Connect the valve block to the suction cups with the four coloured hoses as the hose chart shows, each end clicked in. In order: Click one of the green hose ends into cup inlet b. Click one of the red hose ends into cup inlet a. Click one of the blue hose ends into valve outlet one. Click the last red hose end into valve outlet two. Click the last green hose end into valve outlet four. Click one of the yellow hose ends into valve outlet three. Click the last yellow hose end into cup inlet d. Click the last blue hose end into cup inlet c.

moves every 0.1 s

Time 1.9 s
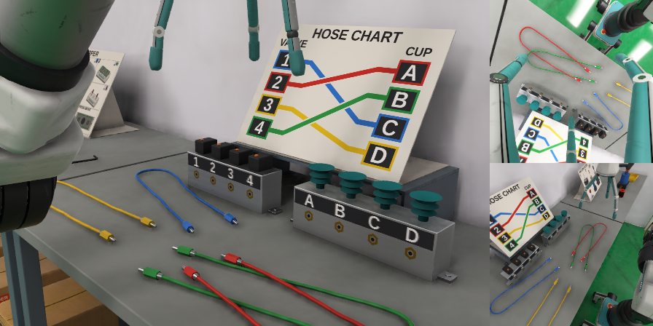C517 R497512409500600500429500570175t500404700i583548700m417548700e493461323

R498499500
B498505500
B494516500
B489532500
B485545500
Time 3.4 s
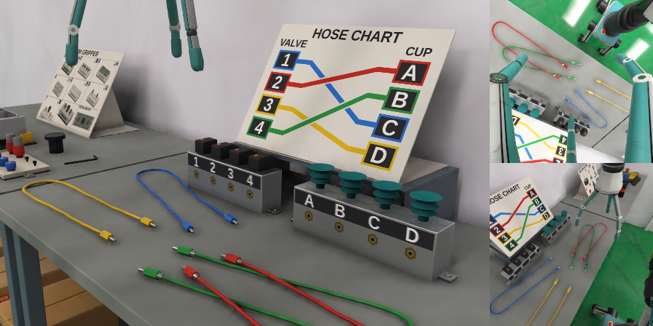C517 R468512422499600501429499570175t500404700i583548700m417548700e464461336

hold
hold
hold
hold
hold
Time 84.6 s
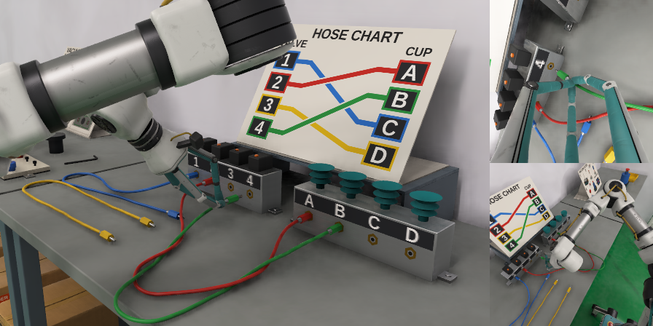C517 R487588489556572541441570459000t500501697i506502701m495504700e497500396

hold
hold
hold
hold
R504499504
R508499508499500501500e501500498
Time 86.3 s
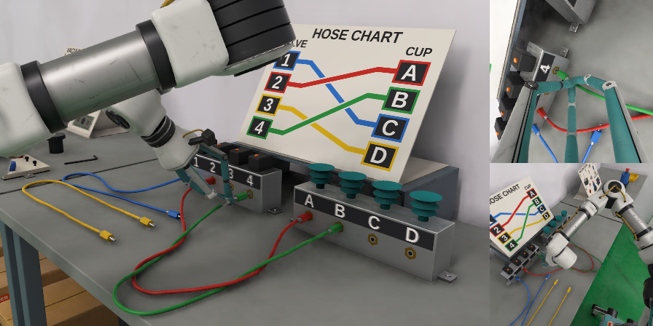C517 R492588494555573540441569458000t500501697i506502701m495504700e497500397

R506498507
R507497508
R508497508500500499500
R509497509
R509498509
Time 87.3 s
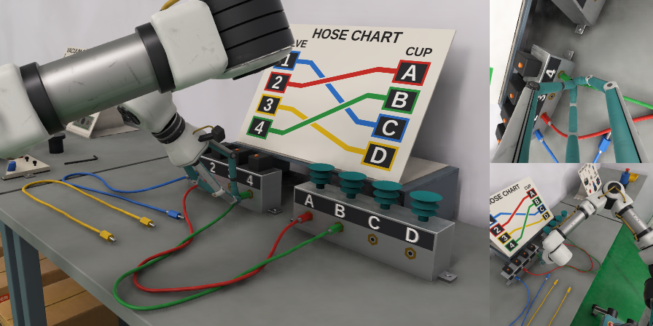C517 R496588497555574539440568457002t500504696i507505701m495508700e498501397

R509497509
hold
Rt500531482
Rt500528484i448471464
hold
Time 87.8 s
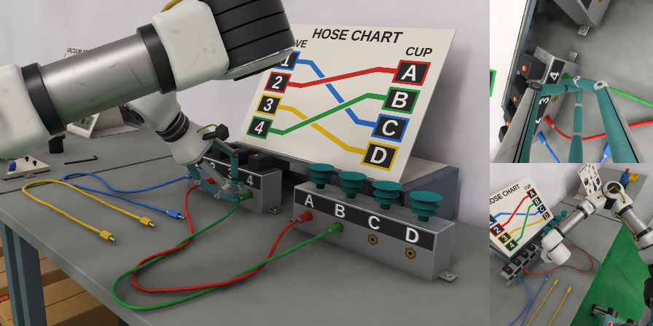C517 R497587499555573540441568457022t500514691i490483690m504518698e498501398

Ri466491478
Rt500520489i469493480m537457469
Rt500518490m524462476
R505496493m522464478
R503497492i472495482e500498497
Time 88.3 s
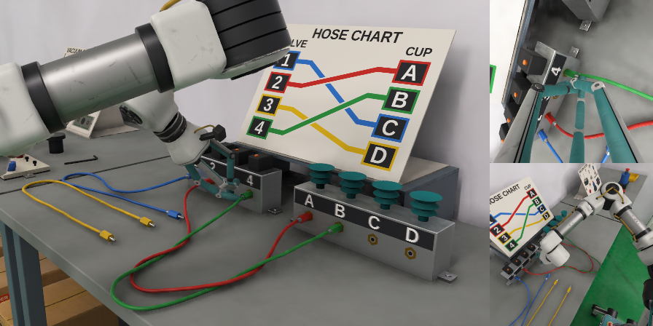C517 R496588500555573541440568458030t500518690i486481688m520512691e497502398

R503498492t500518490e500497497
Rm523463477
hold
R505498493t500519489i471494481
Rm524463475
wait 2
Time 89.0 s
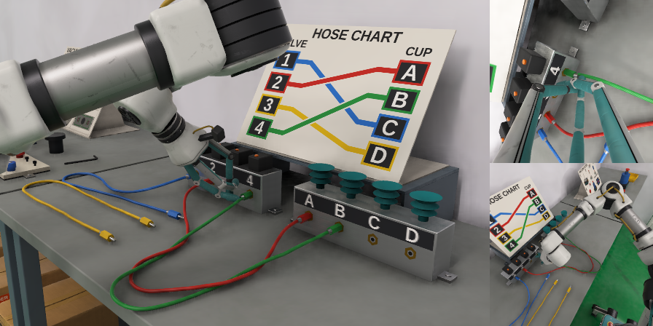C517 R495588500555573541441569458030t500517690i486481688m520511692e497501398

hold
hold
R500499498500500500500
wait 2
Rm522465477
Ri471494481
Ri473491481m524472477
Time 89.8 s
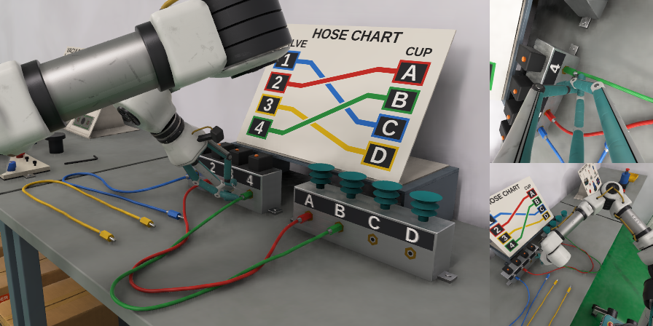C517 R494588501554573542440568458031t500518690i486481688m523508691e497501398

Rt500509495i483496490m516477485
Rt500487504i508510504m494491499
Rt500469509i528522511m473503507
Rt500468509i529524511m467507508
Rm467507508
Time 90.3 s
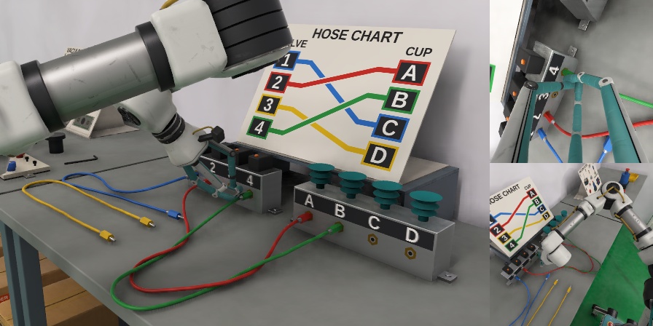C517 R495588500555573541440568458008t500503695i503487694m509511694e497501398

Rm471495505
Ri501510501m490494501
Ri499506500m502494499
Rm508498499
Ri498502500
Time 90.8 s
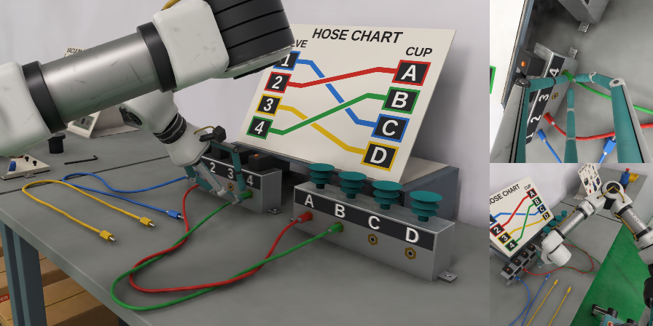C517 R496588499555573541441569458020t500485700i515507699m484508700e497501398

hold
hold
R498499495498496500500
R498499490497492501500i497503500
R498500488497489502500
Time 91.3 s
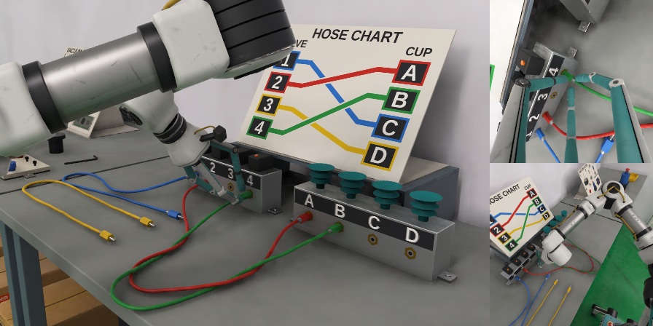C517 R495588498553574542442568455018t500485700i514507700m486508699e498501397

R498500490498490502500
R498500495499493502500i500499500
R498499498i501498500
hold
Rt500503500i498498500m502499500
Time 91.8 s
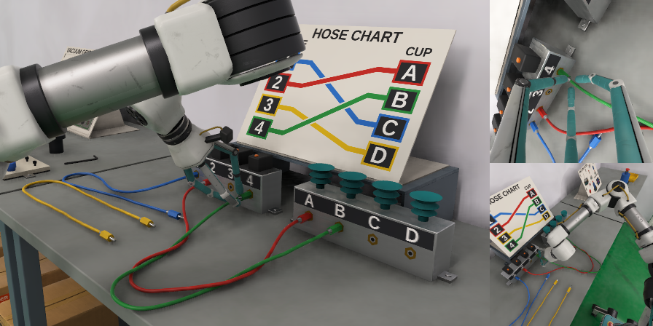C517 R495588496548576545445566448018t500485700i513508700m486508699e499502390

Rt500505500i496497500m504498500
Rt500505500i496497500m504498500
Rt500505500i495497500m504498500
Rt500500499i495497500m504498500
Rt500500499m504498500
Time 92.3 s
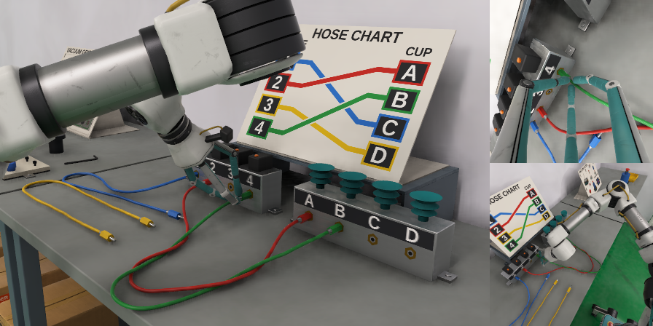C517 R495588496548576545445566448006t500491700i508505700m491505699e499502390

Rt500498500i494497499m504498500
Ri494497499m505497500
Ri493497499m506497499
Ri497499499m507497499
Rt500501500i495498498m504498498
Rt500511496i483491492m516492493
Rt500502500i494498499m503499499
Rt500503501i497500499
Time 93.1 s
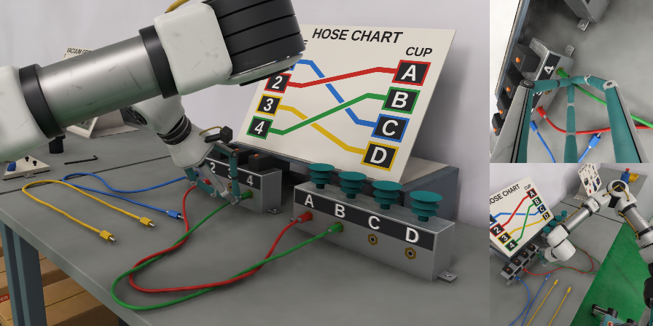C517 R495588496547576545445565448001t500494698i507502701m493503700e499502390

Rt500501502
Rt500504501m503499499
Rt500506500
R501499502t500506500
R503499503t500510496i486493494m513492494
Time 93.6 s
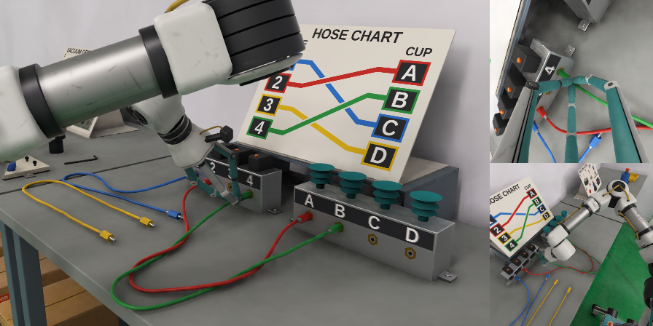C517 R495588496548576545445566448002t500497701i508505701m493505701e499502390

R504499505t500524488i468481483m532481483
R505499505t500537479i452471468m547471469
R505499505t500539477i449469463m550469464
Rt500536479i449469464
hold
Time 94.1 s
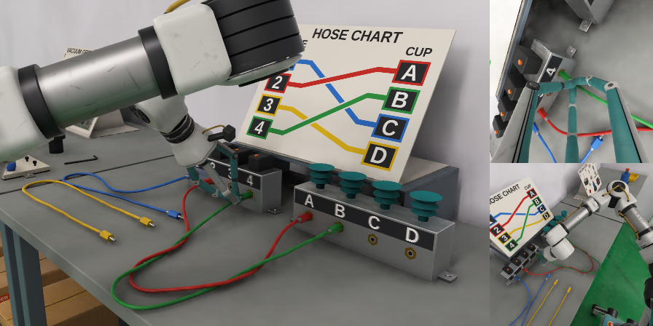C517 R496588497547576545445565448001t500504696i506506700m494506700e499502390

hold
R498500499
R493500495e500497497
R493500495e500497497
Rt500533481
hold
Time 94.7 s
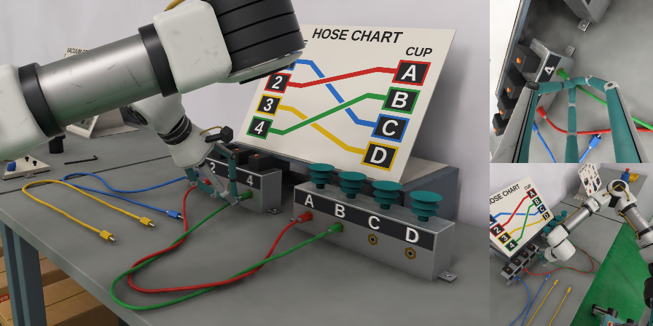C517 R495588496548575545445566449000t500503696i506505700m494505700e499501390

hold
Rt500533481m549470465
Rt500522488i462477475m538476476
Rt500500498i486491491m513491492
Rt500485503i505502499m495502499
Rt500483503i507504499m492504499
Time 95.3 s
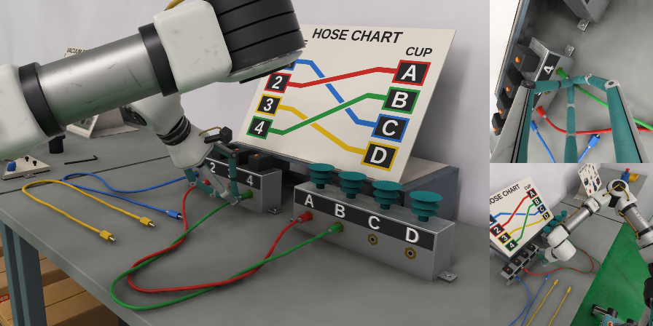C517 R494589496548575545445566449000t500498696i508502699m493503699e499501390

Rt500483504i507507500m492506500
Rt500493502
Rt500500501i501501500m499501500
Rt500503499m501499500
Rt500502499
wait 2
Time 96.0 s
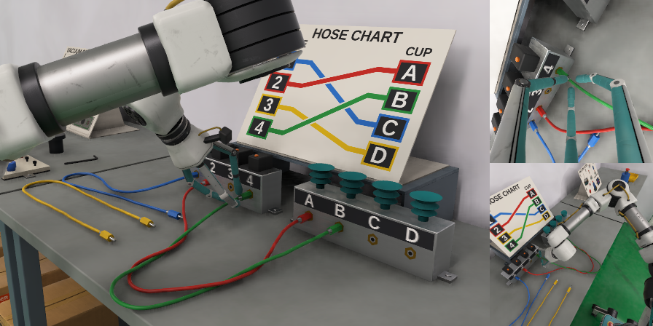C517 R494589496548576545445566448019t500485699i514508699m486507699e499501390

R495491499500507499500
R490482499500514500500
R481472498500524500500
R472467498499530500500
R462468497499535500500e468477561
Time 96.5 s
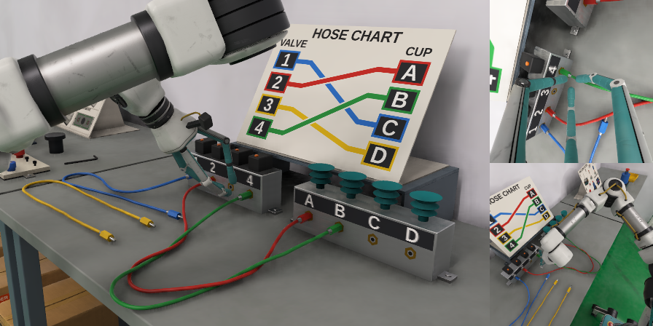C517 R491582494555576535435565461018t500485699i514508699m486507699e495497399

R453471498499537499500
R446478497500538499500
R442485498500538499500
R441494497500538499500e449493566
R441502498499538500500e444489560
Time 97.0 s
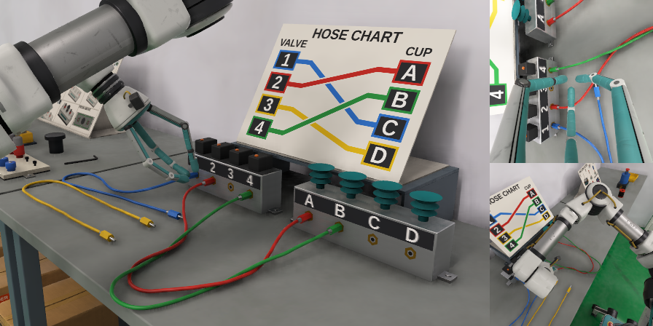C517 R472574491565576503424565497018t500485699i514508699m486507699e479491425

R444510499499538499500e440490556
R447517499500538500500e442494549
R455523500500537500500e448502543
R464526501500537500500e457512538
R474525501500533500500
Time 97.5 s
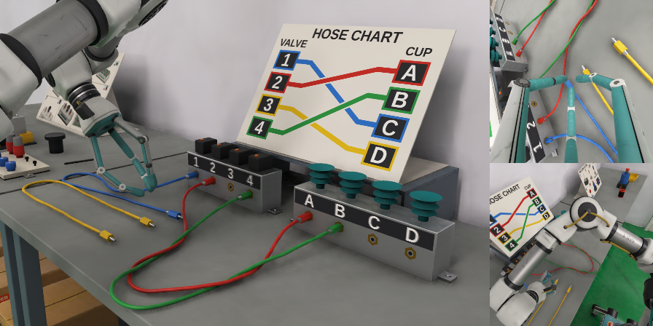C517 R452581489559575470432566533018t500485699i514508699m486507699e457489445

R482523501501528500500
R490516500501518500500
R495508500
hold
hold
